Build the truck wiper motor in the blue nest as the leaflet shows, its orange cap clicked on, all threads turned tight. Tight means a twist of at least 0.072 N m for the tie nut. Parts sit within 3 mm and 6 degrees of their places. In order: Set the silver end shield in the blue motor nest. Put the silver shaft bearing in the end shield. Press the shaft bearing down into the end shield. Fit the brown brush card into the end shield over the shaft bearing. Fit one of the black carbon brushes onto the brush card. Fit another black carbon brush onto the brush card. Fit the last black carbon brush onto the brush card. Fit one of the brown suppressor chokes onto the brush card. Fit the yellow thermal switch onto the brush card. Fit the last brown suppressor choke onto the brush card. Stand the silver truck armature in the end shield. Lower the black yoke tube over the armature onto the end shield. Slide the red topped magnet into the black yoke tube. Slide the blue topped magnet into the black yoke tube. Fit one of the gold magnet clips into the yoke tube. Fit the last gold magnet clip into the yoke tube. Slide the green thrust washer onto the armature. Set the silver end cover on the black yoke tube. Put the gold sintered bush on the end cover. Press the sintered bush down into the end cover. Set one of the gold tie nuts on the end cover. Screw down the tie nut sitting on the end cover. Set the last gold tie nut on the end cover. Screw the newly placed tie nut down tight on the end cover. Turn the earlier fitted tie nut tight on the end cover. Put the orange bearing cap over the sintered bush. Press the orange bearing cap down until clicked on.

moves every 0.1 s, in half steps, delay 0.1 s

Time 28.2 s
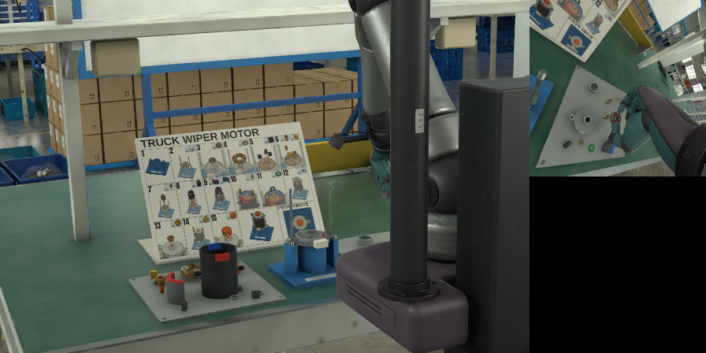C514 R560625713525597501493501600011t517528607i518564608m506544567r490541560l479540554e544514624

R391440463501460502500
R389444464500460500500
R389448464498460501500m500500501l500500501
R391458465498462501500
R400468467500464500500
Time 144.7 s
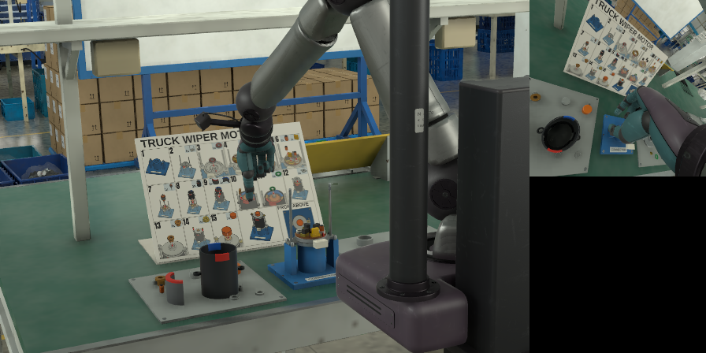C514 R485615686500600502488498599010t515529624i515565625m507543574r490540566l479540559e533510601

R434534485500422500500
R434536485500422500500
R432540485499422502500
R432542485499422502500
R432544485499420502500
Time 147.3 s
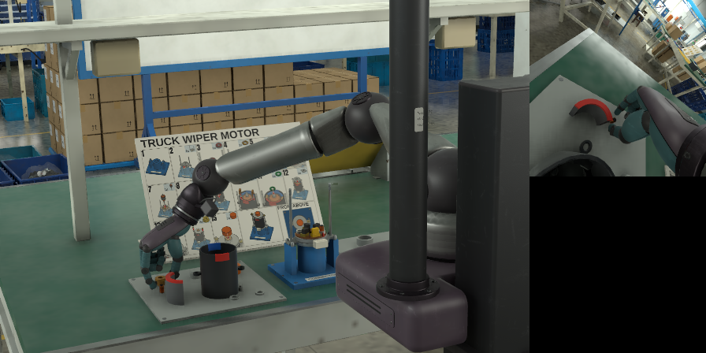C514 R440658676498600499404498471010t515529624i515565625m507543574r490540566l479540559e547575669

hold
Rt500505500i500496500
hold
Rt500505500i500496500
Rt500505500i500496500
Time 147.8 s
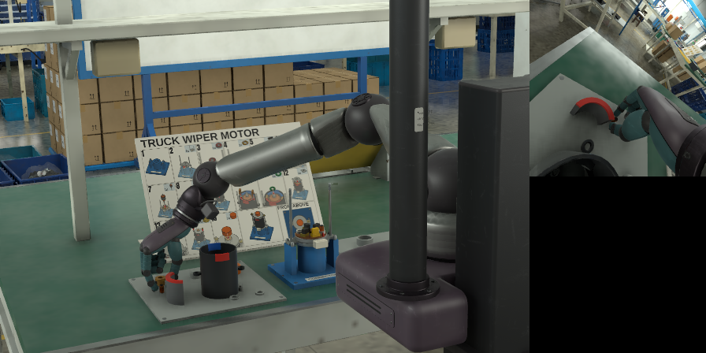C514 R440659676498600499404498471004t515533625i516562625m507543574r490540566l479540559e547576669

Rt500505500i500496500
Rt500505500i501496500
Rt500502499i500498499
Rt501506498i501494498m500500499r500500498l500500499
Rt501510496i501490496m500500497r500500497l500500497
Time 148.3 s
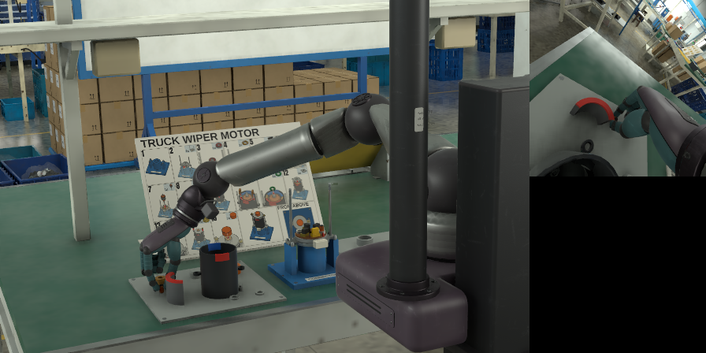C514 R440659676498600499404498471000t515537625i516559625m507543574r490540566l479540559e547576669

Rr500500497
Rm500500497r500500497l501500498
Rm500500497r500500497l501501498
Rt501510497m500500497r500500497l500501498
R502492499m500500497r500500497l500500498
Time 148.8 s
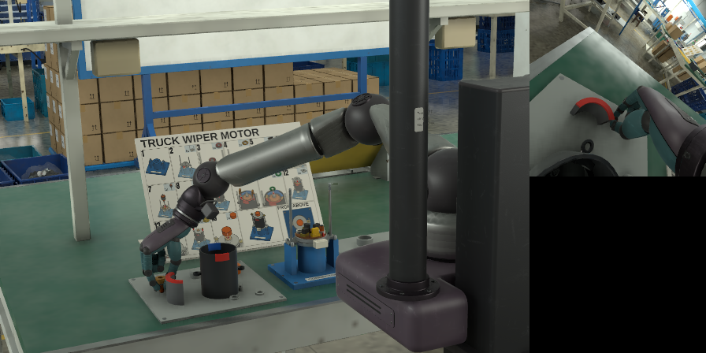C514 R440659676498600499404498471000t515538624i516558625m507544569r490540561l479540555e547576669

R502484499m500500497r500500497l500500498
R502474499
R501466498m500500497r500501498l500501498
R501464498
R502468499
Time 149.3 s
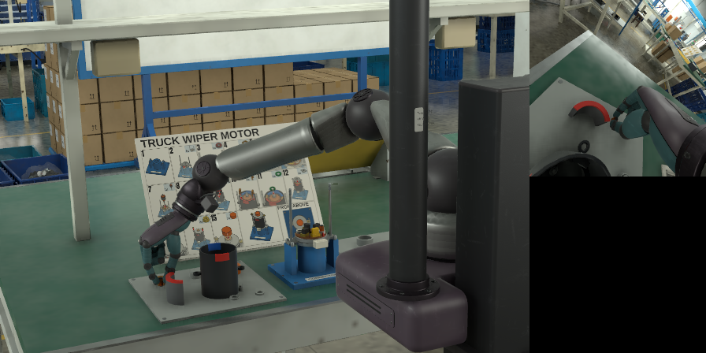C514 R440655676498600499404498472000t515538624i516558625m507544565r490541558l479541552e547574669

R504480499m500501498r499501499l500501499
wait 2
Rr500502499
hold
R504494499
R513478503500502500500e515496502
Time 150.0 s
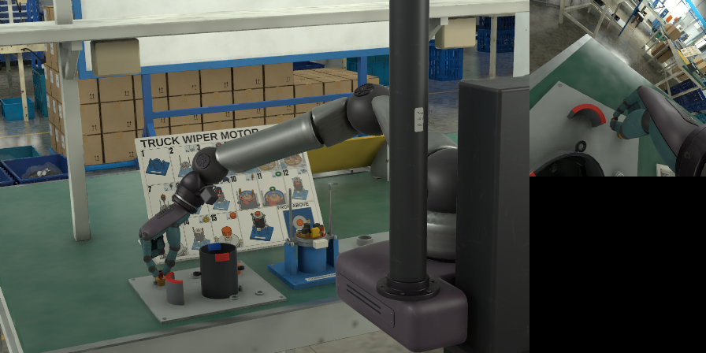C514 R440652676498600499404498471000t515538624i516558625m507545563r490543556l478542551e548571668

R527456507500506500500e531474500
R552434517500514500500
R577420523500520500500
R595416528498526501500
R605420530498528501500
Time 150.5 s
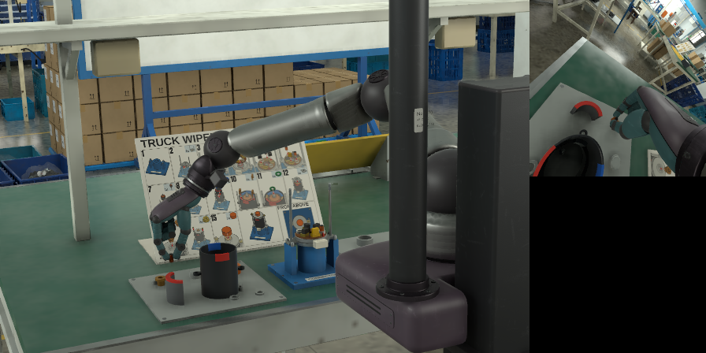C514 R448642679498600499402498478000t515538624i516558625m507545563r490543556l478542551e557563668

R608424533498530501500
R611428534500530500500
R613432534500530500500e596436456
R615434533499530498500e592442450
R617438535498532499500
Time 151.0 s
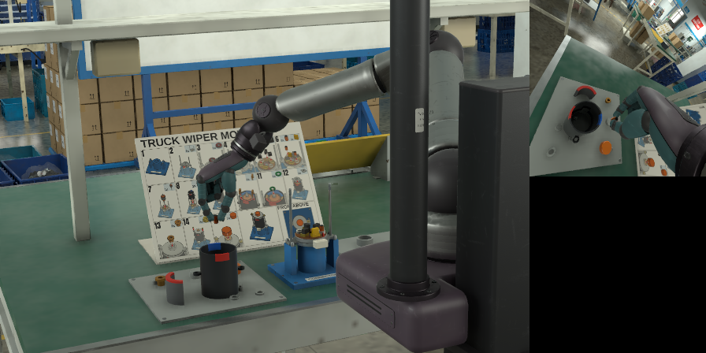C514 R472625687497600499400497501000t515538624i516558625m507545563r490543556l478542551e579545660

R617442535498532499500
R618446537498532501500
R617452535500532500500
R608464533500530500500
R595478528499526498500
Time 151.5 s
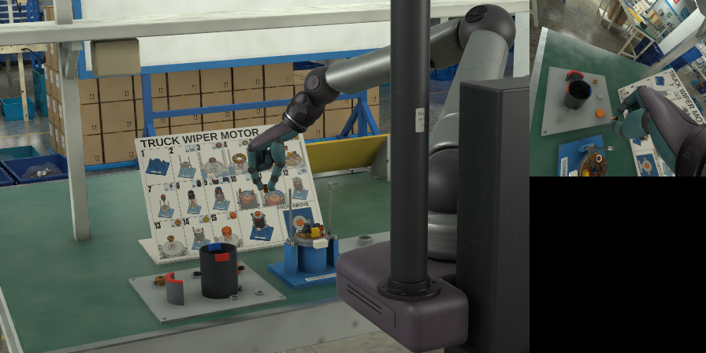C514 R498612695497600499404497526000t515538624i516558625m507545563r490543556l478542551e598533647

R570502521498518499500
R547526512500512500500
R524560506500506500500
R509588502e502534531
R501600498
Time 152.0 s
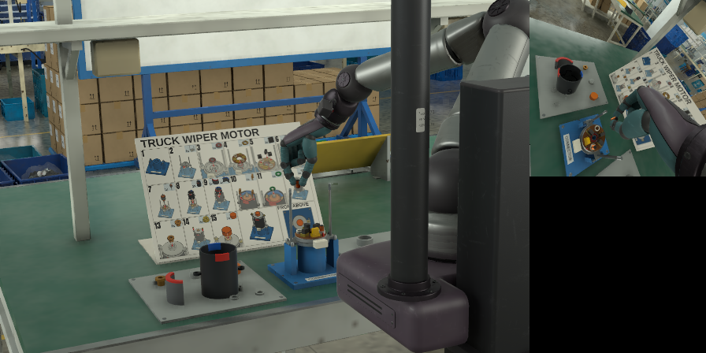C514 R513614700497600499408497540000t515538624i516558625m507545563r490543556l478542551e605531641

R499596498
R501574498
R499552498
R499528498
hold
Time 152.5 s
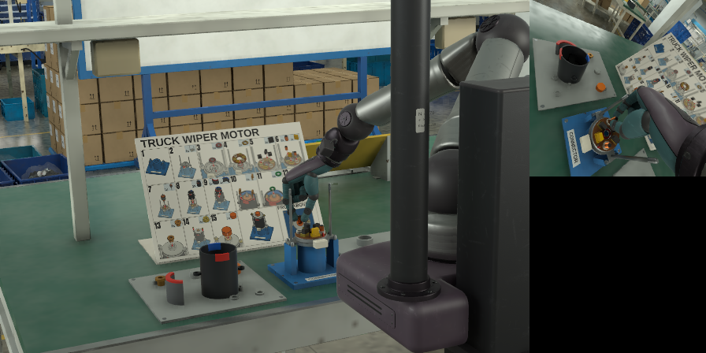C514 R513633700497600499408498540000t515538624i516558625m507545563r490543556l478542551e604539648

hold
hold
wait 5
R499500498498500501500
R498502499495500503500
R498504501493500504500
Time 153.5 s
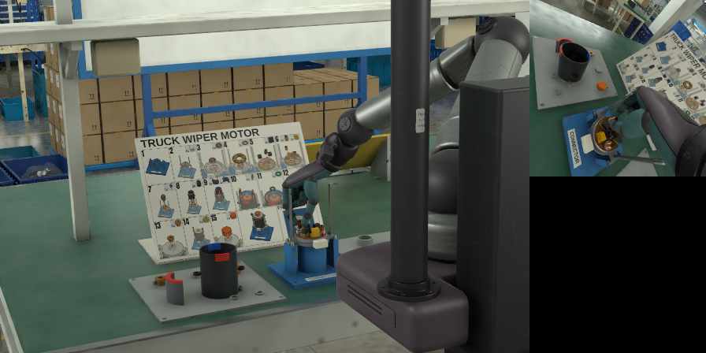C514 R513635700497600498408498540000t515538624i516558625m507545563r490543556l478542551e604540649

R500506500
R500506500
R499506498
R501506498
R501508498
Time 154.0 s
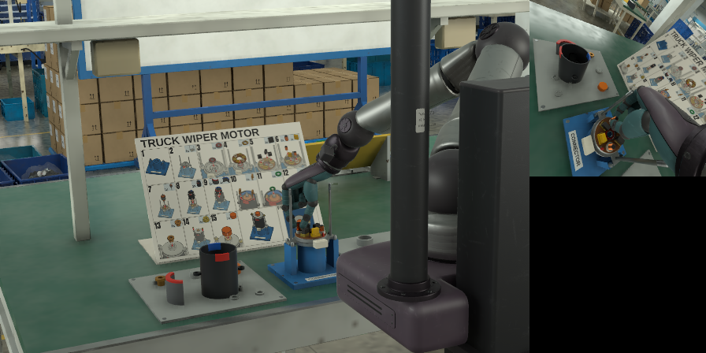C514 R512636700495600495408497540000t515538624i516558625m507545563r490543556l478542551e605543650

R499498498t502509497
R499498498
hold
hold
R501498498
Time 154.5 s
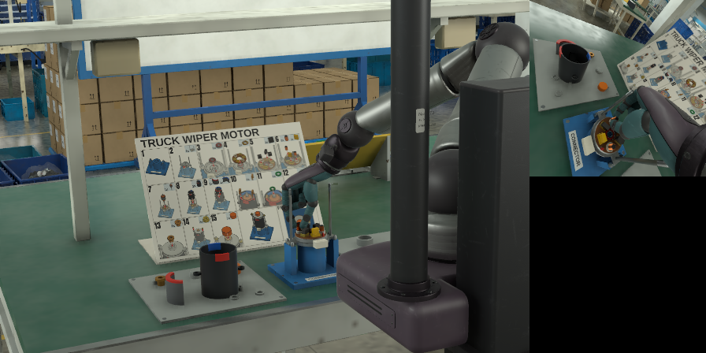C514 R512636700495600495408497540000t515538624i516558625m507545563r490543556l478542551e605543651

hold
hold
R501496498501500496500t502508497i501493498
R501492498503500489500t502505498i500496499m500500501r500500501l500499501
R499490498503500489500t502504499m499500503r500499502l501499502
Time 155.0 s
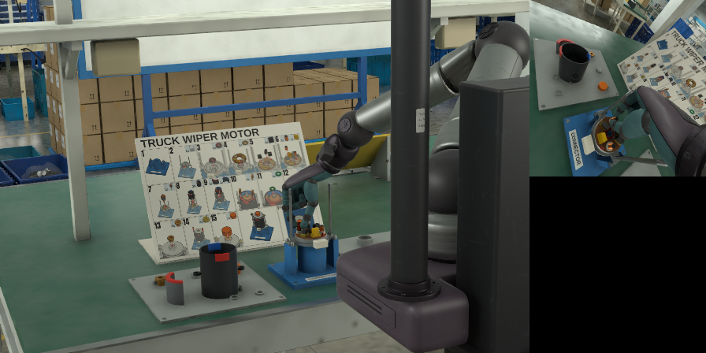C514 R512636700497600496408499540000t515538624i516558625m507545563r490543556l478542551e604542650

Rr500499503l501499502
R502496499501500498500t501504499m500499503l501499502
Rr500499502
hold
hold
hold
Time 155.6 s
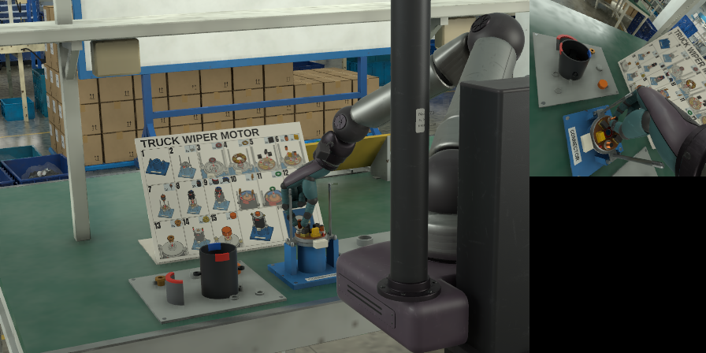C514 R513635700501600497408502540000t516538624i516559625m507544567r490541560l479540554e601538649

R500502500498500501500
R500504500497500503500
R500506500
R502506499
R501506498
R501506498
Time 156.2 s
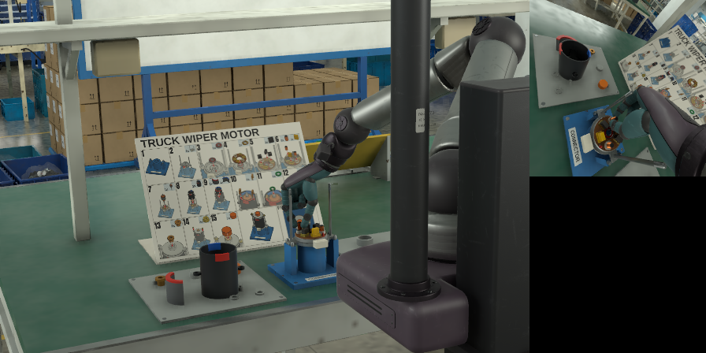C514 R513636701500600496408502540000t516538624i516559625m507544567r490541560l479540554e602540650

R501506498t500504499i501495499
R501504498
R499502498
Rt500505498i501494498
Rr500501499
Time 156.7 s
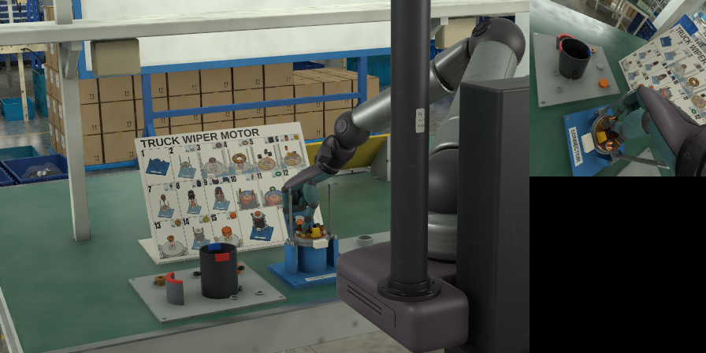C514 R513637701500600496408502540000t516537624i516558625m507544567r490541560l479540554e602541651

Rt500506498
Rm500501499
Rt500505499i500496499m500501500
Rm500500501r500500501
Rt501504499
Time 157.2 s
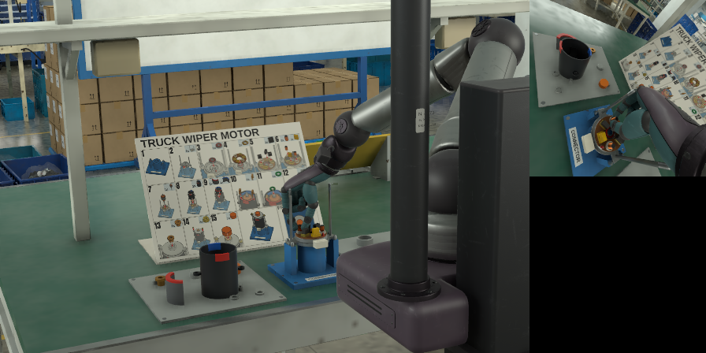C514 R513637701500600496408502540000t515537624i516558625m507544566r490542559l479540554e601541651

R502500499l500500501
Rt501503499i501497499
Rt500501500i500499500l500500499
R500498500t500499500i500502500l500500499
Rt499497500i499504500
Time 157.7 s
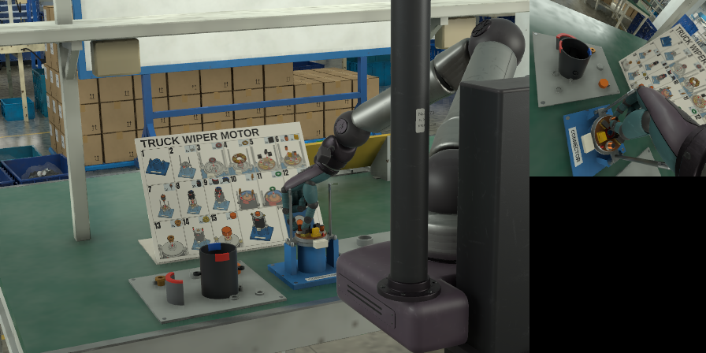C514 R513638701500600496408502540000t515537624i516559626m507544567r490542560l478540554e602541651

Rt500496500
hold
Rt500497500m500500502r500499502l500500502
hold
R501496498t500499500
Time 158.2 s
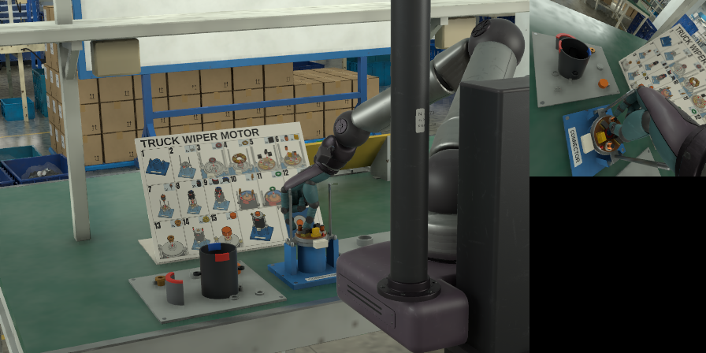C514 R513637701500600496408502540005t515533624i515562625m507544568r490542561l478540554e601541651

R501488498
R501478498
R499474498m500500502r500500502l500500501
R499476498l501499503
R499484498m499500502r500500502
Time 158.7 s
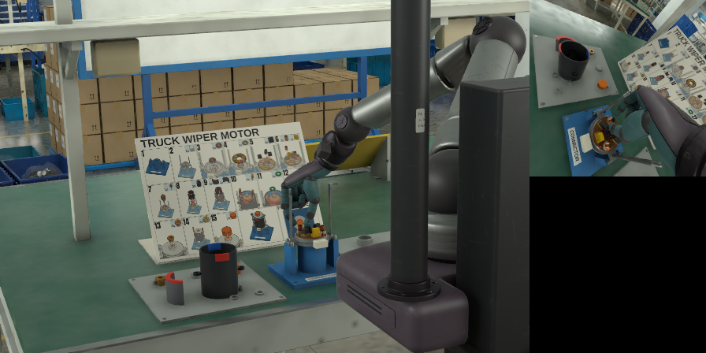C514 R513635701500600496408502540007t515532624i515563626m507544570r490541562l478540556e602539650

Rm499500502r500500502l501499502
Rm500500502
Rm500500502r500499501l500500501
Rm500500502
Rt500499500
Rt500494501i500507501m500500505r500500502
Rt500481503i499522503m499503522r499499515l501498506
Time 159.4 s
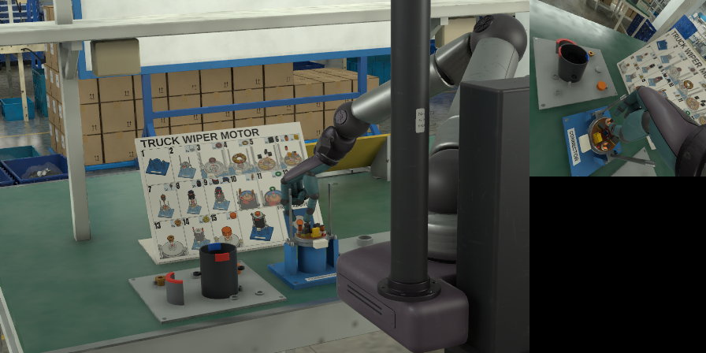C514 R513633701500600496408502540007t515531624i515563626m506544574r490540566l479539559e602539649

Rt500467501i502531501m498525543r497515543l500502529
Rt500465497i505532496m496557542r496548552l496527546
Rt501476496i506520496m499557525r498561535l493557537
Rm500531506r500542511l492561510
Ri502506498m501513500r501521499l497537494
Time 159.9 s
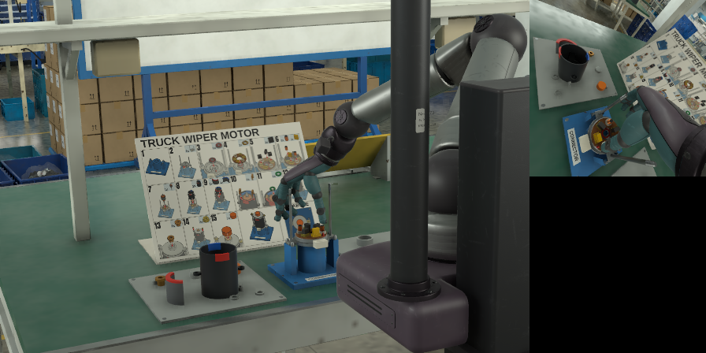C514 R513633701500600496408502540089t515492624i519600626m503594626r487583623l476567609e602539649

Rr500511499l500511495
R502492499t500506501i500493500m500493499r500495499l501494503
R502472499t499511501i500489500m500489499r500490499l500492504
R501448498t499514501i500489500m500489500r500490499l500491504
R501424498t500503500i500501500m500499500r500496500l500498501
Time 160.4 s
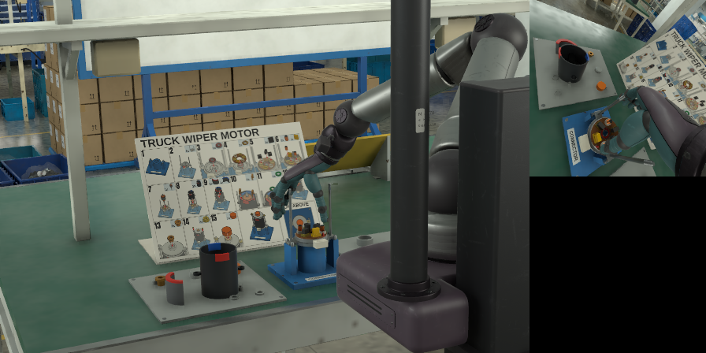C514 R513631701500600496408502540087t515495624i521596626m504597625r487596622l472596607e602538649

R502414499t500506500i500498500m500497500r500495500l500497501
R507418504500502500500i500496500m500495500
R520432513500506500500i500496500
R546448531500514500500m500499500
R570460554502522499500t500506500i500497500m500499500e525494477
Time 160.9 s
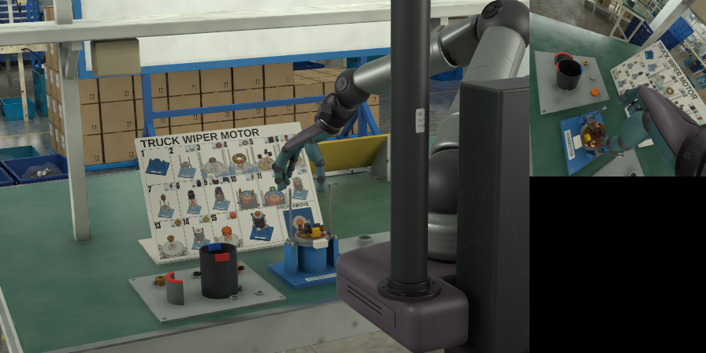C514 R514615702500600496409502541070t515505625i521590626m504590625r487589621l472590609e603531642

R590472567502528499500t500502500i500499500
R601480574502532501500t500506500i500497500m500497500
R603488576502532501500t500497500i501500500m500499500
R606492577502532499500i501500500
R606498577502532499500i500501500
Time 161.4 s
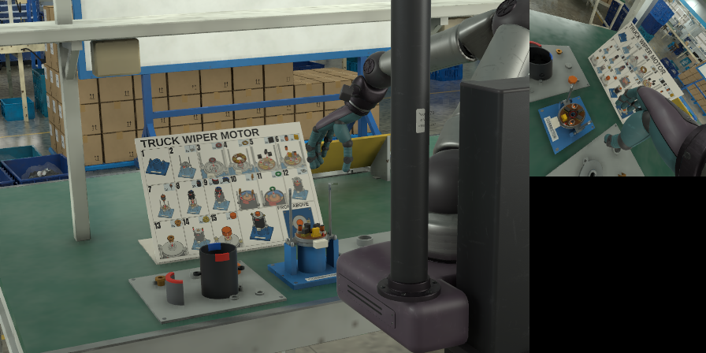C514 R533608717499600497419500559063t515509625i521587626m504588625r487589621l472590609e609531637

R604502578502532499500
R604504578504532499500
R604506578504534499500e510520514
R604510578504534499500e509526518
R603516576503532497500e507530525
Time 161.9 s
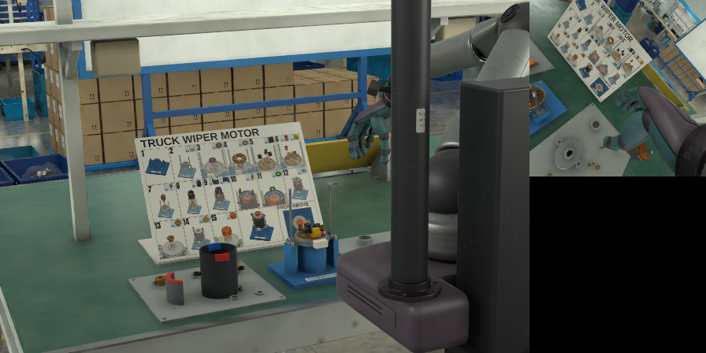C514 R556609735498600499437500577068t515506625i521588626m504588625r487589621l472590609e612534638

R601520574503532497500
R596526572504530499500
R583532563502526499500
R567536548502522499500
R541536530501514498500
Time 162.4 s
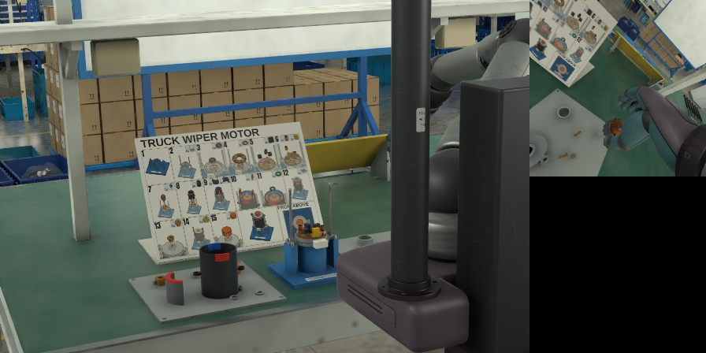C514 R578614753499600501457499590068t515506625i521588626m504588625r487589621l472590609e613542645

R521530515
R507518504
R502508499
hold
hold
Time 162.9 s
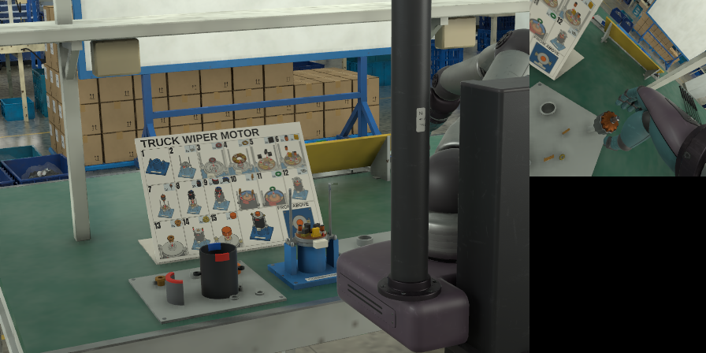C514 R584620757500600501463499593068t515506625i521588626m504588625r487589621l472590609e612546648

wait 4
R497498497
hold
hold
hold
R499510496
R497524497
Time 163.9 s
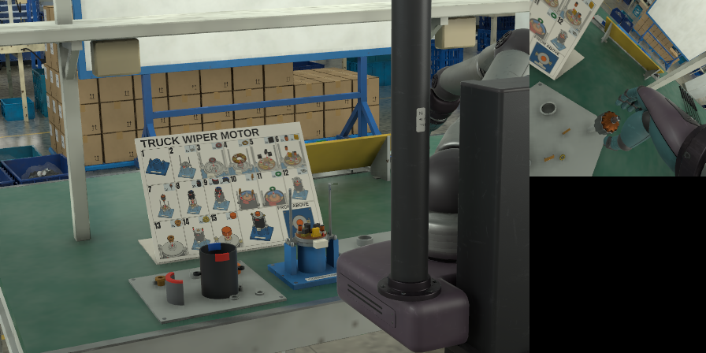C514 R584620757500600501462499593068t515506625i521588626m504588625r487589621l472590609e612545648

R498534499
R496534499
R498530499
R497524497
R499514498
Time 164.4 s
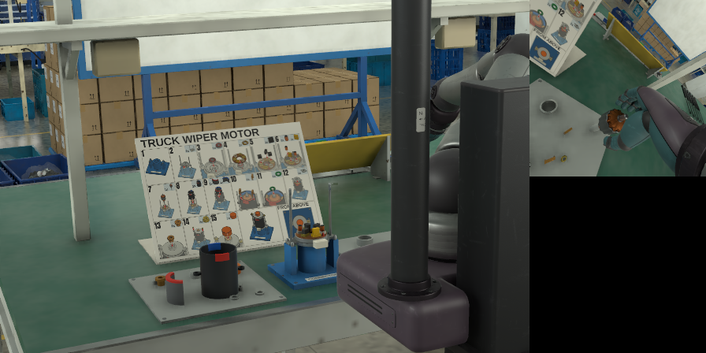C514 R583627757500600501462499593068t515506625i521588626m504588625r487589621l472590609e613548649

hold
hold
Rt500504500i500496500m500495500r500495500l500495501
Rl500494501
Rt500504500i500496500m500495500r500495500l500495500
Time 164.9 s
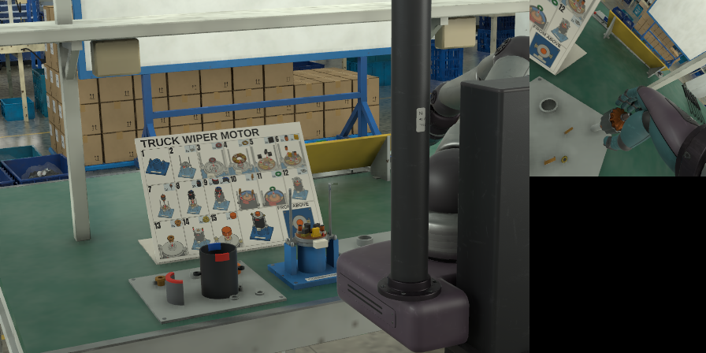C514 R583629757500600501462499593066t515506625i521587626m504587625r487587621l472589609e613549650

Rt500504500i500495500m500495500r500495500l500497500
Rt500504500m500495500r500495500l500496500
Rt500504500i500495500m500495500r500495500l500496500
Rt500504500i500495500m500495500r500495500l500496500
Rt500504500i500495500m500495500r500495500l500496500
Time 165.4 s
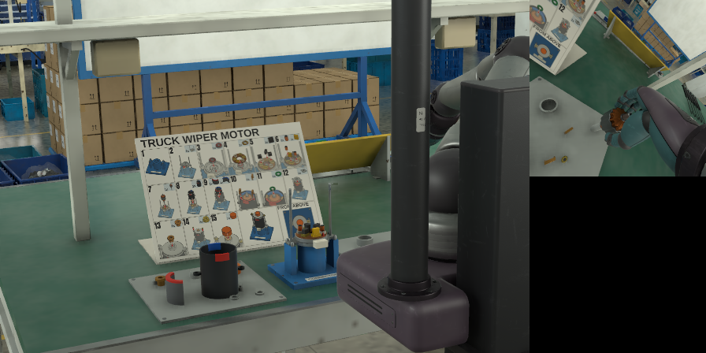C514 R583629757500600501462499593052t515513625i521580626m504579625r488579621l472580610e613549650

Rt500504500i500495500m500500499r500495500l500496500
Rt500499500i500494500m500501500r500495500l500496500
Rt500510498i500495499m500496499r500496500l500495500
Rt502531492i499485496m500490498
Rt505549481i499475492m500486496
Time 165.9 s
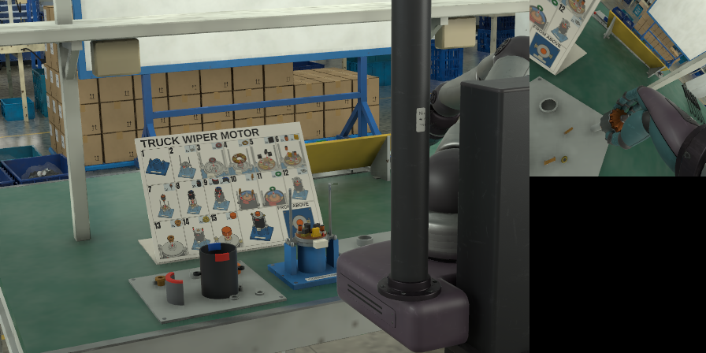C514 R583629757500600501462499593045t515515624i521574626m504576625r488571621l472574610e613549650

Rt506551477i499471490m501484495
Rt506551476i499468489m501481494r500498500l500498500
Rm501480494r500497500
Rt505545481i500471491m501482495
R499488498t504538486i500475493m501484496
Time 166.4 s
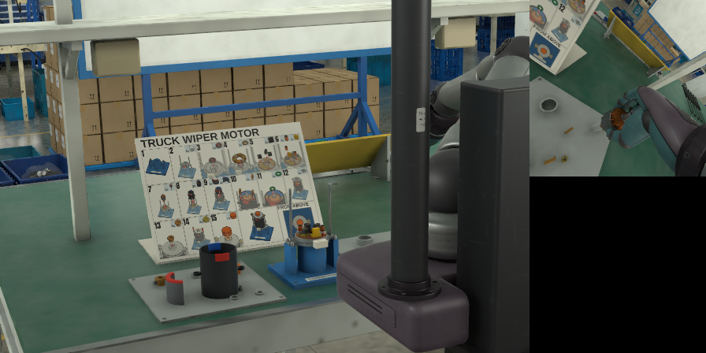C514 R583629757500600501462499593041t515520624i520575625m504576625r488569621l472570610e613549650

R499476496t504537487r500496499
R499452498t504540485i498474493r500495499
R499428498t505545481i499471491m500482494
R499408498t505549478i499469490m500481494
R497408497t505551475i499467488m501480493r501499500e494474485
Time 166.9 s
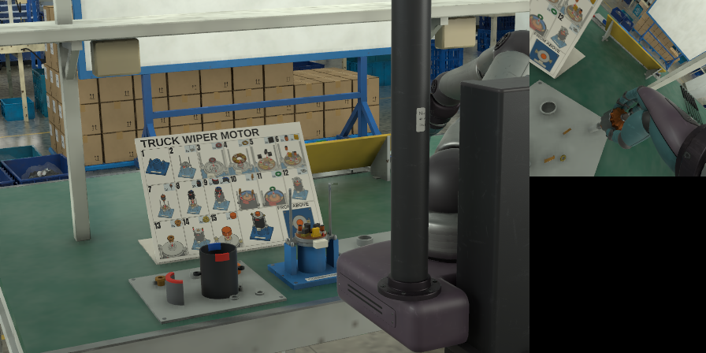C514 R584622757500600501462499593041t516519624i522575625m504576626r487566621l472570610e612546648

R497420497
R499442496i498467489
R499464498
hold
hold
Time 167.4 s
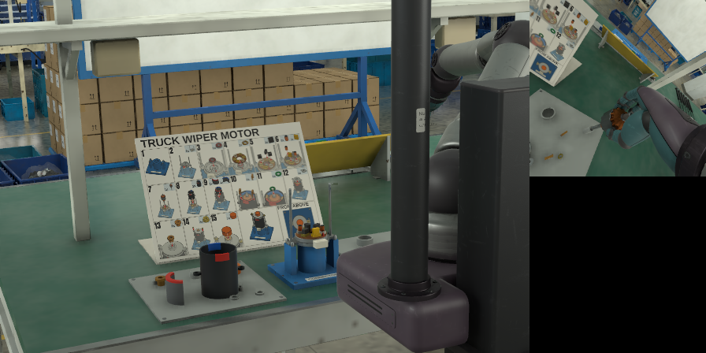C514 R584608757500600501463499593041t516520624i520575625m504576626r488566621l472570610e611541646

hold
R491474488
R478454479
R456434460
R437430444
R424432431
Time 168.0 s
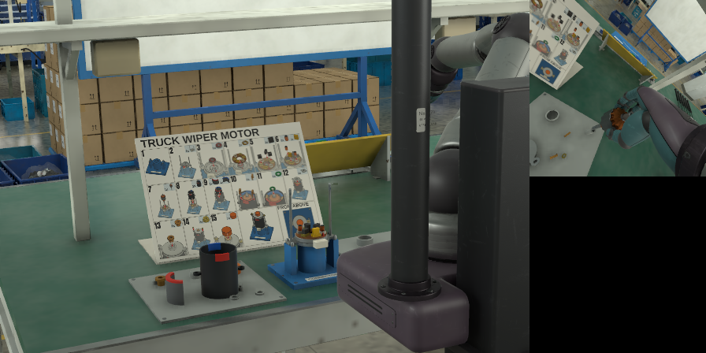C514 R580603754500600501462499593041t516520624i520575626m504576626r488566621l472570610e610537643

R418436427
R413442424
R411446422
R410450421499500498500t504550476m501479493e456444445
R410454421
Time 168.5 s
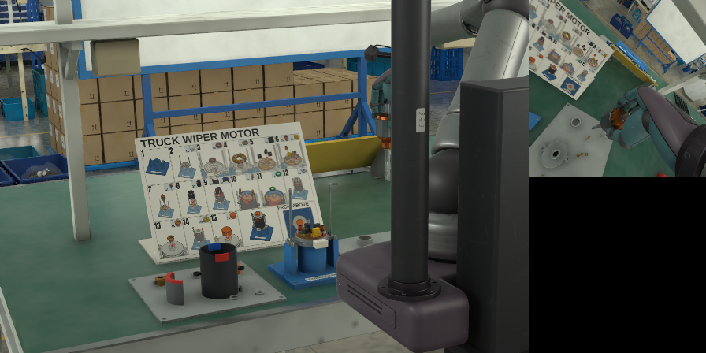C514 R562590738500600502463498593041t516520624i520575626m504576626r488566621l472570610e601521630

R410458421
R408464419
R407470417
R407476417
R407486417
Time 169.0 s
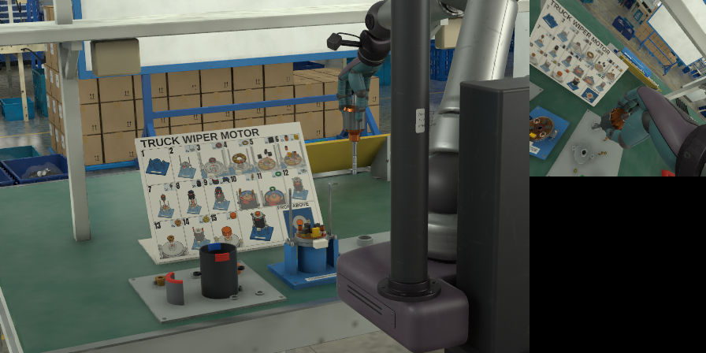C514 R542582721501600502463499593041t516520624i520575625m503576626r488566621l472570610e590509617

R408498419
R415518423499500498500e458482468
R426540433e467490484
R448568452
R469588471
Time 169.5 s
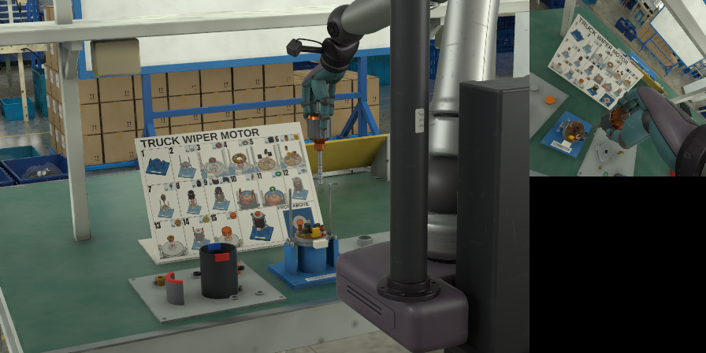C514 R522584703502600502463499593041t516520624i520575625m503576626r488566621l472570610e580504607

R488592487
R497586495
R501566498t503550477r500498499
R503546497
R503520497
